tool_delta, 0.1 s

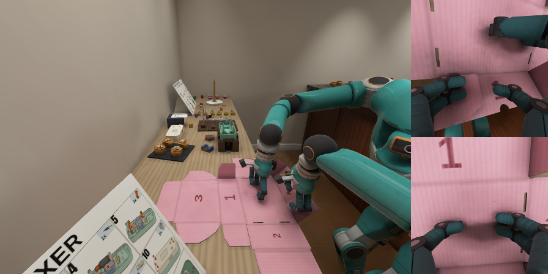R 179 475 565, -11 99 4, 1 -4 100, 49, tips 0 -34 130, 12 33 132, -12 33 132. L 270 437 480, 0 94 34, -1 -34 94, 40, tips 0 29 130, 12 -28 131, -12 -28 130. Base. Camera 479, -1 40 92, 100 3 0

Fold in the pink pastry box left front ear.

R498499512500500500509t500492504i500500500m500502504 L497501506499498501499t500500500i500500500m500500500
